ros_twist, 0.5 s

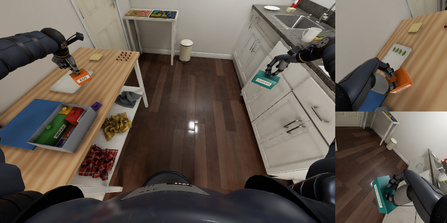R 632 -602 177, -2 0 -100, 100 -2 -2, 14, tips 15 33 124, 23 61 125, 7 63 125, -10 43 56, -22 42 51. L 707 490 179, 0 1 -100, -62 -79 0, 13, tips 15 -32 124, 24 -61 126, 7 -59 125, -10 -42 56, -22 -42 51. Base. Camera 132 -5 572, 57 -3 -82, -5 -100 0

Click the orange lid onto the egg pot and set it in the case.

right_twist: {linear: {x: -0.001, y: 0.005, z: 0.004}, angular: {x: 0.00, y: 0.00, z: 0.00}}
right_gripper: {position: 0.000}
right_thumb: {thumb_x: 0.000, thumb_y: 0.000, thumb_z: 0.000}
right_index: {index_x: 0.000, index_y: 0.000, index_z: 0.000}
right_middle: {middle_x: 0.000, middle_y: 0.000, middle_z: 0.000}
right_ring: {ring_x: 0.000, ring_y: 0.000, ring_z: 0.000}
right_little: {little_x: 0.000, little_y: 0.000, little_z: 0.000}
left_twist: {linear: {x: -0.008, y: 0.005, z: 0.004}, angular: {x: -0.01, y: 0.00, z: 0.00}}
left_gripper: {position: 0.000}
left_thumb: {thumb_x: 0.000, thumb_y: 0.000, thumb_z: 0.000}
left_index: {index_x: 0.000, index_y: 0.000, index_z: 0.000}
left_middle: {middle_x: 0.000, middle_y: 0.000, middle_z: 0.000}
left_ring: {ring_x: 0.000, ring_y: 0.000, ring_z: 0.000}
left_little: {little_x: 0.000, little_y: 0.000, little_z: 0.000}
cmd_vel: {linear: {x: -0.195, y: -0.019}, angular: {z: 0.388}}
